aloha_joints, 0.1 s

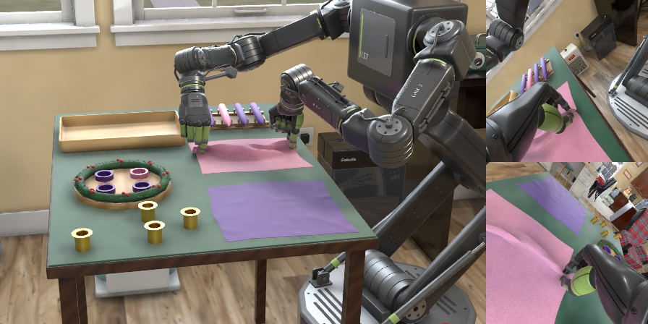R joints 64 24 -60 75 83 -70 -38, 550 -50 25, 0 -1 -100, 22 97 -1, 0, tips 15 37 123, 17 52 123, 6 45 62, -10 43 56, -22 42 51. L joints 57 31 -69 117 82 -71 -27, 326 -6 25, 1 -1 -100, 23 97 0, 0, tips 16 -41 122, 16 -56 124, 6 -45 63, -10 -43 56, -22 -42 51. Torso joints 305. Base. Camera 1151 1651 720, -36 -86 -38, -92 38 1
[0.997, 0.546, -1.200, 2.037, 1.430, -1.232, -0.477, 0.00, 0.016, -0.041, 0.122, 0.016, -0.056, 0.124, 0.006, -0.045, 0.063, -0.010, -0.043, 0.056, -0.022, -0.042, 0.051, 1.109, 0.422, -1.041, 1.305, 1.447, -1.224, -0.657, 0.00, 0.015, 0.037, 0.123, 0.017, 0.052, 0.123, 0.006, 0.045, 0.062, -0.010, 0.043, 0.056, -0.022, 0.042, 0.051, 0.305, 0.000, 0.000, 0.000]

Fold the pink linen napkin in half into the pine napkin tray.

[1.030, 0.543, -1.177, 2.053, 1.461, -1.259, -0.448, 0.00, 0.016, -0.046, 0.120, 0.017, -0.047, 0.121, 0.006, -0.045, 0.063, -0.010, -0.044, 0.056, -0.021, -0.041, 0.051, 1.135, 0.425, -1.031, 1.319, 1.457, -1.254, -0.634, 0.00, 0.017, 0.046, 0.120, 0.018, 0.047, 0.121, 0.006, 0.045, 0.063, -0.011, 0.043, 0.056, -0.022, 0.042, 0.051, 0.305, 0.000, 0.000, -0.001]
